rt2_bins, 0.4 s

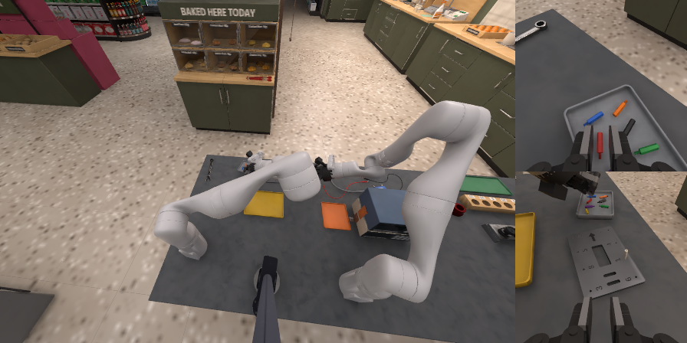R 519 -111 87, 12 82 -57, 99 -15 0, 16. L 528 214 49, 44 61 -66, 81 -58 0, 14. Camera -86 17 820, 61 14 -78, 22 -98 0

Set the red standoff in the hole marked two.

0 128 128 128 128 128 128 207 128 129 120 128 128 128 225
